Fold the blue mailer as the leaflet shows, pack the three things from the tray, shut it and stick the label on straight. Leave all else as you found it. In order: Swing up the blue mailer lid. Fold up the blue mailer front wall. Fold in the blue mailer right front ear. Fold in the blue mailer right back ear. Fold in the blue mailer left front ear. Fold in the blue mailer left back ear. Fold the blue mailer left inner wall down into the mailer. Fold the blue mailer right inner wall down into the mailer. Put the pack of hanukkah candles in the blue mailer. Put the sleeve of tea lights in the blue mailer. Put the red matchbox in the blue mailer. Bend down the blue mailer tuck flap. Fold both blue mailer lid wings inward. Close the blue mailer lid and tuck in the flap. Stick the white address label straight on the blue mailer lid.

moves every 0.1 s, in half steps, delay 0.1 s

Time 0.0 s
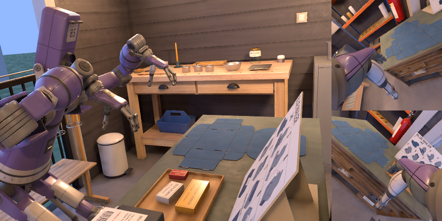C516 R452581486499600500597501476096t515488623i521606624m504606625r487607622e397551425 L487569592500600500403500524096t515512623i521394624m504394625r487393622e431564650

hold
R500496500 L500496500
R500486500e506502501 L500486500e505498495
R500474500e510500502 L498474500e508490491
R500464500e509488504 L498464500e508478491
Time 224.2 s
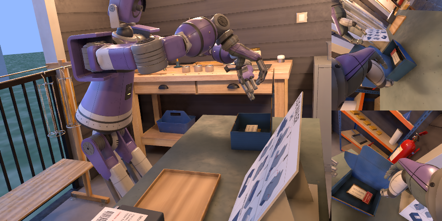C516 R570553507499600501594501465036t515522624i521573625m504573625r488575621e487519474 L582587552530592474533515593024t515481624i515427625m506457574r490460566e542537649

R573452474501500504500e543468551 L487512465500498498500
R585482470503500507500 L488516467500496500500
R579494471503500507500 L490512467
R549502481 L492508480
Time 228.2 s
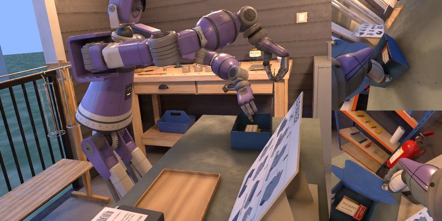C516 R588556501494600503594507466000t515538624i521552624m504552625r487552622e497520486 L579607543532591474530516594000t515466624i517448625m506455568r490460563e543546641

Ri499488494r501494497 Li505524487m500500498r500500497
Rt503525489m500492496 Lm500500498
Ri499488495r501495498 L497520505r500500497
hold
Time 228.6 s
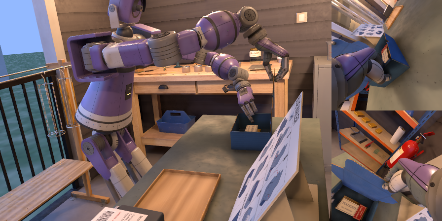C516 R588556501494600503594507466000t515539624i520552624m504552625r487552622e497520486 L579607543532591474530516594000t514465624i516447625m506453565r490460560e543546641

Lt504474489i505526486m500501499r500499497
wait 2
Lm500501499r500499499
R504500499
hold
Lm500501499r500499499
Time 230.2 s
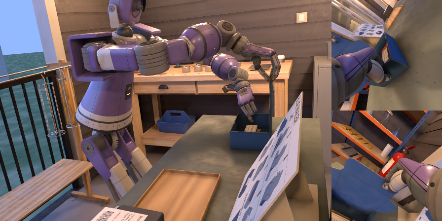C516 R584556502531595489589468468000t515540623i520552625m504552625r488553622e486526472 L579607543532591474530516594000t514464624i517447625m506454563r490457556e543546641

R495510503487502465500
R497514504487502463500
R499516504487500463500
R499520504487500465500t503523490r501491496e485542495
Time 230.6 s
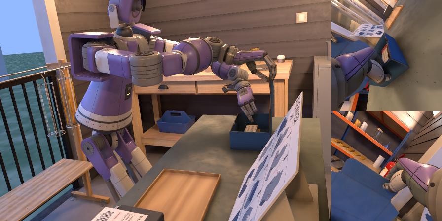C516 R584556502554582481577442472000t514540623i520553625m504553626r488554623e481534469 L579607543532591474530516594000t514464624i517447625m506454563r490457556e543546641

R499524504487500465500e486544497
R499528504487500465500e489550502
R502532502487502463500e490554508
R502534502487502463500
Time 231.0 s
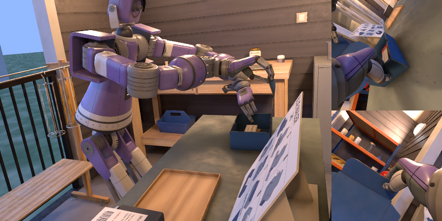C516 R583558503574562474558422479000t514541623i519554625m504553626r487554623e478543468 L579607543532591474530516594000t514464623i517446625m506454563r490457556e543546641

R504536503487502465500t503521491i500485494m501490495r502490495
R504538503487500465500
R504540503487500465500
R504546503490500469500e505544525
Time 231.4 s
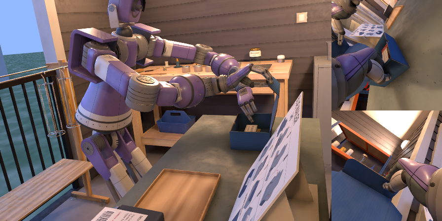C516 R583562502587538469536407488000t514541623i519553625m504553626r488554622e477553472 L579607543532591474530516594000t514464623i517447625m506454563r490457556e543546641

R504554503493500476500e509540528
R505560503495500485500e509536526
R505560503e506530524
R505544503t504523489r501494496 Lt506475490
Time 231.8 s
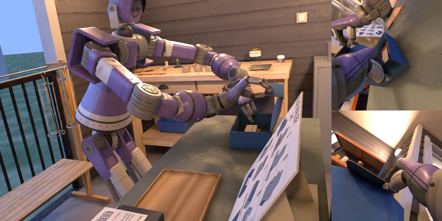C516 R583571502591525467523403492000t514539624i519552625m504553625r488551621e478560476 L579607543532591474530516594000t514464624i517447625m506454563r490457556e543546641

R505524503
hold
Rt504525489i501488495r500497498
R504512503t503519492i501491496m501492497r500498499 Lt505481493i504520490
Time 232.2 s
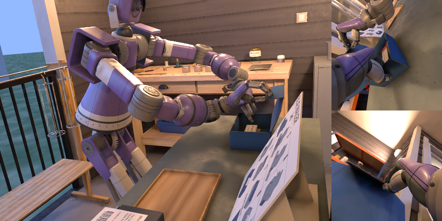C516 R583572502591523467522403492000t514538624i519552625m504554625r488551620e478560477 L579607543532591474530516594000t514464624i517447625m506454563r490457556e543546641

R503494505t501507498i500497499m500497499r500499500 L499512504t502493498i501507497
R499476506t500499500i499500500m499500500r501500500 L499504504t500501500i500499500
R486466509t500498500i499501500m500502500r500501500 L497492504i500499500
R471466511t500498500i499502500m500503500r500502500 L498476502t500502500i500499500
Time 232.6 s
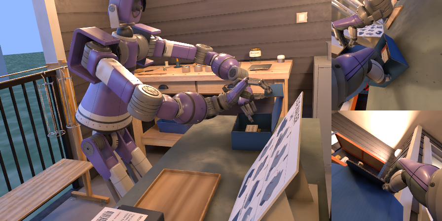C516 R582567504591525468524403492002t514537624i519553625m503554625r488553621e477559475 L579607544531592475530515594002t514466624i516444626m506454563r490457556e543545642

R461472513501502504500t500498500i499502500m500503500r500502500e483486480 L500456500t500502500i500499500
R455474513503502505500t500495500i500506500m500507500r500506500e484486478 L500444500t500506500i499494500m500500502r500501502
R443470519504500509500t500490500i501512500m500511500r500513500e476486477 L500440500t501511500i499487500r500501505
R438470522504500511500t501492500r500510501e474488477 L498448500t501511501i499486500m500501504r500501505
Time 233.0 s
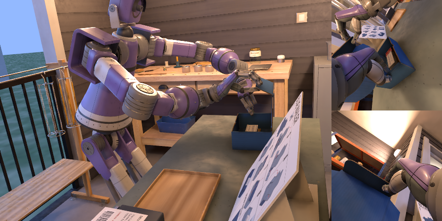C516 R572561507590530468528404490014t514531624i519560625m503562625r488560621e472556470 L579597544531592475530515594011t514472624i516438625m506454565r490458558e544540643

R456478516i501507500r500507501 L500464500t501507501m500502507r500501506
R483496505i501503500m501502500r499503501 Lr500501505
L502500500m500499504r500501504
Lm500500502
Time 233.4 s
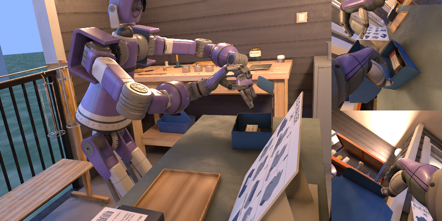C516 R566558509589532468530405489025t515527624i520567625m504567625r487567622e470555468 L579592544531592475530515594022t515479625i515428625m506456571r490459565e544538644

Lm500500502
hold
R500502502 L498502500m500500502
hold
hold
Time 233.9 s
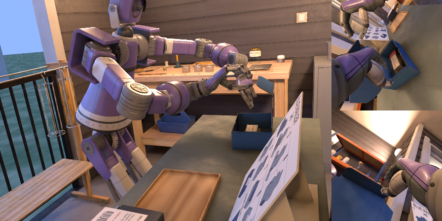C516 R566558509589532468530405489026t515527624i520567625m504567625r487567622e470555468 L578592543531592475530515594022t515479625i515428625m506456574r490460566e544538644

hold
Rt500499501i500502501m500499500
Rt500491502i500511503m500492494r501496497
Rt500477502i498525502m501481478r502481485
Rt500468499i495531498m501480463r502472464
Rt500471497i497525496m500488462r502480455
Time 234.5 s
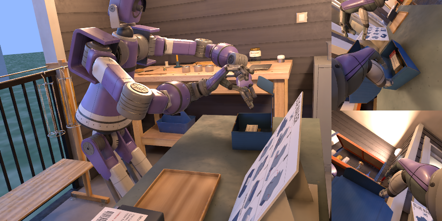C516 R566558509589532468530405489050t515505626i519591628m505548602r489547604e470555468 L578592543531592475530515594022t515479625i515428625m506456574r490460566e544538644

Ri496514496m501496474r501493463
Rm501498487
Rr500501493
Rm500499498
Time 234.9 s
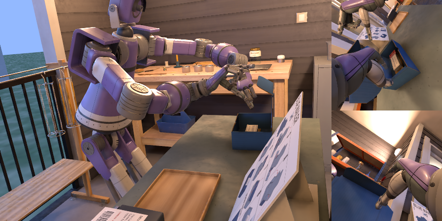C516 R566558509589532468530405489070t515488623i515603625m506543575r490540567e470555468 L578592543531592475530515594022t515479625i515428625m506456574r490460566e544538644

hold
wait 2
Le496518499
Le492532500
Le490538500
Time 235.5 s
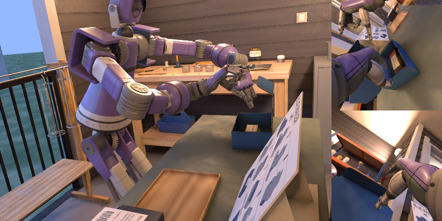C516 R566558509589532468530405489070t515488623i515603625m506543575r490540566e470555468 L578592543531592475531515594022t515479625i515428625m506456574r490460566e543541644

Le490538498
Le492534498
hold
hold
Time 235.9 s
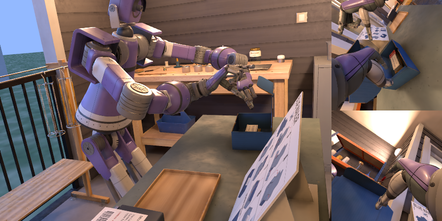C516 R566559509589532468531405489070t515488623i515603625m506543575r490540566e470555468 L578592544531592475530515594022t515479625i515428625m506456574r490460566e542548644

hold
hold
hold
R495500485509498504500t500506501i500498500 L504496509494490509500i500499500
R490500469519496506500t500512502i500493501 L509492518486480520500t500502500i500497500
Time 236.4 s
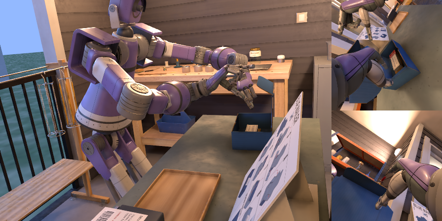C516 R566559508589534469531406487068t515489623i515601625m506543575r490540566e469555467 L579592544530592474528517595022t515479625i515427625m506456574r490460566e541548645

R487500461523494507500t500516501i500489500 L510492522483476525500
R487502461525494507500t500513500 L512492523483476525500
R489500461525494507500t500510499i500496498e462478474 L512492523483476523500
R489500461523494507500t500511500i500494499e464474475 L512492523483474523500
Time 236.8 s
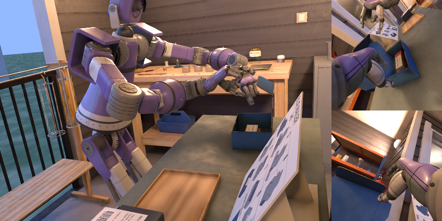C516 R563559501588543480537411472044t515507624i515590625m506543575r490540566e461552462 L581590548519593467507532594026t515481625i515425625m506456574r490460566e538549650

R489500461523494507500t500512500i500489500 L512490523483474525500
R489502461523494509500t500505500i500487500 L510492520483476525500
R489500461523494507500t500502500i500495500 L513490519483476523500
R489500461523494507500t500502500i500496500 L511494518485476524500
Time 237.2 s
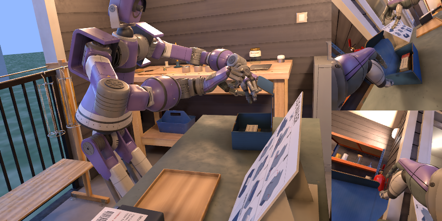C516 R561559493586550491543419460029t515516624i515577625m506543575r490540566e453548457 L583588552509590458483543589026t515481625i515425625m506456574r490460566e535549655

R489502461525494507500 L513492519483474525500
R491502464523494507500i500496500 L511492516483476523500
R494504468523494507500t501511498i501487498m500500497r500500498 L511492514483476523500
R496502469523494507500t500502500i500497500m500500499r500500499 L513492515483476525500
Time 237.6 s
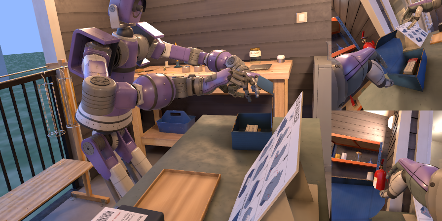C516 R559560486584554504548429448022t515520624i516572625m506543574r490540566e445544454 L585586556502586449460548578026t515481625i515425625m506456574r490460566e533550659

R498504471525494507500t500498500i500503500m500500501r500500501 L514490513483476525500
R498504471523494507500i499507501r500500501e477478491 L514490513483474523500
R499506473523492507500 L514490511483474523500
R501508474523494507500 L515488509483476525500
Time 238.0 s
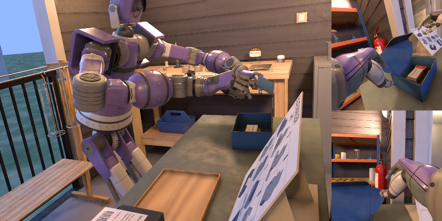C516 R559561481581556518554442440025t515519624i515575625m506543575r490540566e441540453 L587584558498579438439548563026t515481625i515425625m506456574r490460566e531548662

R505512474525494509500 L515490509485476526500
R507510477523494507500 L513490507485476524500
R505508483519494506500 L511490506486480518500e507466505
R505508487513496505500 L509494504489484514500e510460502
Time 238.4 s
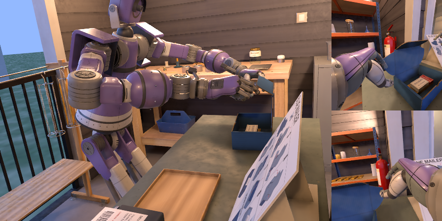C516 R560563477577556531560455434026t515518624i515575626m506543575r490540566e439539452 L590581559497571430422542546026t515481625i515425625m506456574r490460566e532543664

R506508489511498504500 L506494501491488513500e508474500
R506508489513498505500 L506494499491488515500e494516501
R509512487517496505500 L510494500488482520500
R513514484521494506500 L516490503485476524500
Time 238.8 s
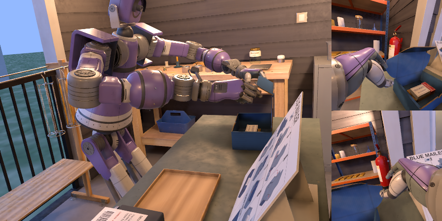C516 R561564474574555538562464431026t515518624i515575626m506543575r490540566e439538452 L592579559497565424414536535026t515481625i515425625m506456574r490460566e531545664

R517522485523494507500 L518490503483474523500
R517518485523494507500 L518486502483474523500
R519518487523494507500 L516488499483474525500
R519516487523494507500 L517486497483476525500
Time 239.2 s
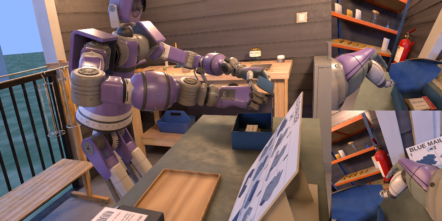C516 R565568472570551551567479429026t515518624i515575626m506543575r490540566e442537453 L595577559501556417404523515026t515481625i515425625m506456574r490460566e527556663

R519520487523494507500 L517488497483474525500
R518518489523494507500 L517488497483476523500
R518520489523494509500 L515488497483474523500
R516514489521496506500 L513488496486478522500
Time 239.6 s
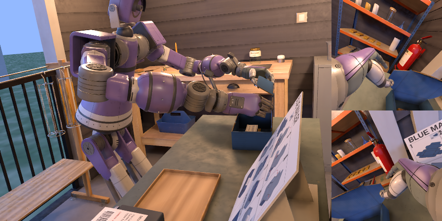C516 R568572470564545562571495430026t515518624i515575626m506543575r490540566e448534453 L599574558508545411400506495026t515481625i515425625m506456574r490460566e525565658

R510510492513498505500 L509494498491486513500
hold
hold
L498498500500500500500
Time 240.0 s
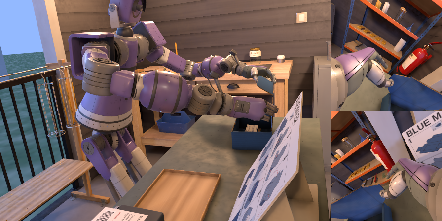C516 R570573469563542565572500431026t515518624i515575626m506543575r490540566e451532453 L600573558511543410401501488026t515481625i515425625m506456574r490460566e524567656

hold
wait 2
R502500502t500501500i500499500 L500502498t500498500i500501500
R512506511500498500500t500505500i500495500 L503506484t500493500i500505500
R525514519 L508512471500502500500
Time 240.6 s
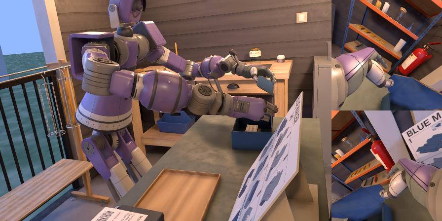C516 R570573470563542565572500431025t515519624i515575626m506543575r490540566e452532454 L600573558511543410401500488024t515480625i515425625m506456574r490460566e524568655

R532518525500498500500i500495500 L509518463t500494500i500505500
R532518525500498500500t500503501i500495500 L511518464500502500500t500498500i500502500
R530516524t500503501 L509516465500502500500t501492498i501508498m500500499r500500499
R526516523500498500500t500501500i500499500 L507516467500502500500t500499500i500503500m500501500r500500501
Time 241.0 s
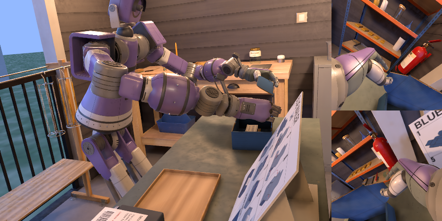C516 R576577475562542567573500432017t515524625i515568626m506543575r490540566e459536456 L602576550509542410401500490015t515473625i515431625m506456574r490460566e527571648

R518510514t500506499i500493499m500500499r500500499 L504510478t500495499i500504499r499500500
R507502505t500502500i500499500r500499500 Lt501492498i501508498m500500497r500500498
Rr500500501 Lt500503500i500499500m500499500r500500501
Rm500501500r500500501 Li499496501r500500501
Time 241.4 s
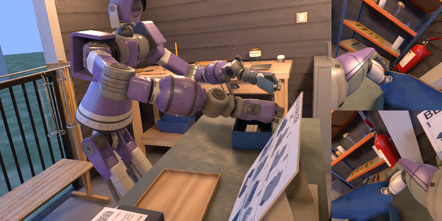C516 R579578477561542567574500433011t515528624i516565625m506543574r490540566e461537457 L603578546509543410400500490004t516466623i516439624m506457572r490460564e527572645

Lm500500502
hold
Rt500507500i500495500 Lt500495500i500503500
hold
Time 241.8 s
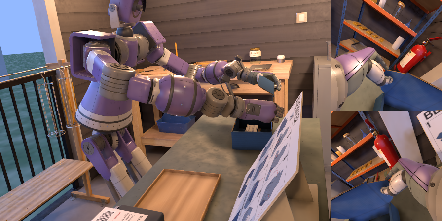C516 R579578477561542567574500432011t515528625i516566626m506544574r490540567e461537457 L603578546509543410400500490012t515472624i515434625m506457574r490460566e527572645

Rt500507500i500494500 Li500504500
Rt500506500i500494500 Lt500496500i500504500
Rt500501500i501494500 Li500504500
Ri501494500 Lt499497500i500504500
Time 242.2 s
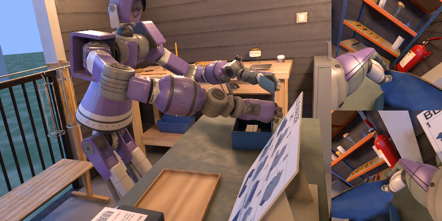C516 R579578477561542567574500432001t515535625i516558626m506544574r490540567e461537457 L603578547509543410400500490004t515466624i516439625m506457574r490460566e527572645

Rt500499499i501494499 Lt499497500i500504500
Rt500504499i500497499r500500499 Lt500496500i501504500
Rt500509498i500495498m500500499r500500498 Lt500496500i500504500
Rt500503500i500498500m500500501r500500499 Lt500496500i500504500
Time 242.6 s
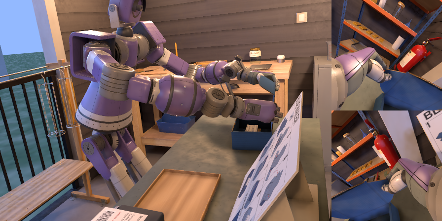C516 R579578477561542567574500432000t515536624i516553625m506544574r490540566e461537457 L603578547509543410400500490000t515462624i516443625m506457574r490460566e527572645

Rt500503499i500496499m500499500 Lt500496500i500504500
Rt501507497i502491496m500500497r500501498 Lt500499500i500502500
Rt501512496i502487495m500500497r500500497 Lt501495498i501506498m500500499r500500499
Rt501512496i502490496m500500497r500500497 Lt501490496i502510496m500500497r500500497
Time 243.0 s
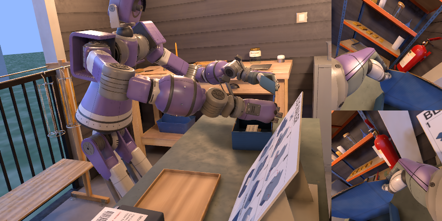C516 R579578477561542567574500433000t515537624i517551625m506544571r490541563e461537457 L603578547509543410400500490000t515461625i516445626m506457574r490460566e527572645

Ri502490496m500500497r500500497 Lt501487495i502512495
Ri502489496m500500497r500500497 Lm500500497r500500497
Rm500500497 Lt501487496m500500497r500500497
Rm500500497r500501497 Li502511496m500500497
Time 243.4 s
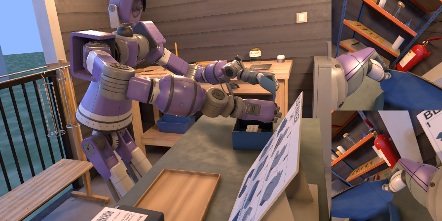C516 R579578477561542567574500433000t515537624i517551625m506544568r490540560e461537457 L603578546509543410400500490000t515460624i516446625m506456570r490460562e527572645

Lm500500497r500500497
Rm500500497r500501498
Li502512495m500500497r500499497
Rm500501498r500501498
Lm500500497r500499498
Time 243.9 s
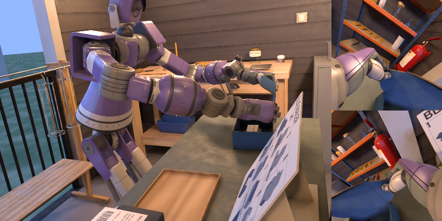C516 R579578477561542567574500433000t515537624i517551625m506544564r490542557e461537457 L603578546509543410400500490000t515460624i516446625m507456566r490459558e527572645

L502498500
R500498498
Lm500499499r500499499
hold
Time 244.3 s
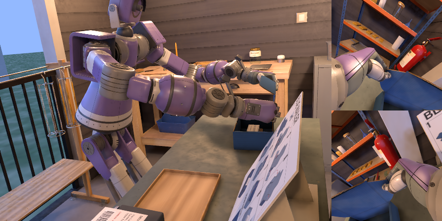C516 R579578477561542567574500433000t515537624i517551625m506545564r490543556e461537457 L603578546509543410400500490000t515460624i516446625m507455563r490457556e527572645

L500500502
R498500502500502500500 L498500502500498500500
R491502506500514500500 L489500502500486500500
R483500513500528500500 L479500502500472500500
R477498514498536500500e460572506 L473500501500464500500e460558466
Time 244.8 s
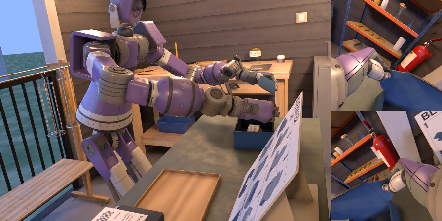C516 R578578478567542561567501426000t515537624i517551625m506545564r490543556e457543457 L601578547517543411402500481000t514459624i516446625m507455563r490457556e524577643

R478498516498538498500e473562511 L474500499500462500500
R482496519500538498500t503512496m500500499r500501500 L474500497500462500500t503489496m500500499
R484496521500538498500 L474498495500462500500
R487496524500536498500 L475498491500464500500
